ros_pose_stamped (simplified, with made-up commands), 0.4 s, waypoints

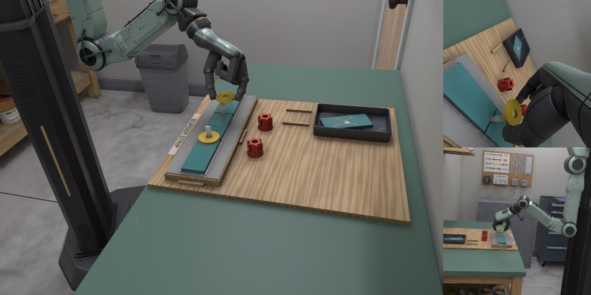R 419 -276 101, -16 -44 -88, 92 -39 3, 29, tips 20 23 149, 20 89 150, 8 53 76, -14 50 69. Camera 328 -1161 555, 6 82 -57, 99 -13 -7
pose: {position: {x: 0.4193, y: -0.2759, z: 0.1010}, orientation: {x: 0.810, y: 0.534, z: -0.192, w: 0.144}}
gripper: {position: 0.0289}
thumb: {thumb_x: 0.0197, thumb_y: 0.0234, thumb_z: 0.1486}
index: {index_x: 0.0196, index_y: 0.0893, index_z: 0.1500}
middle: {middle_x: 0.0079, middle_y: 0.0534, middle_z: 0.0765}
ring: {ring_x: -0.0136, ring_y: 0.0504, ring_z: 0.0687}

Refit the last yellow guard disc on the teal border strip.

pose: {position: {x: 0.4112, y: -0.2720, z: 0.0977}, orientation: {x: 0.811, y: 0.534, z: -0.195, w: 0.141}}
gripper: {position: 0.0143}
thumb: {thumb_x: 0.0204, thumb_y: 0.0331, thumb_z: 0.1473}
index: {index_x: 0.0207, index_y: 0.0797, index_z: 0.1488}
middle: {middle_x: 0.0079, middle_y: 0.0539, middle_z: 0.0760}
ring: {ring_x: -0.0136, ring_y: 0.0523, ring_z: 0.0669}
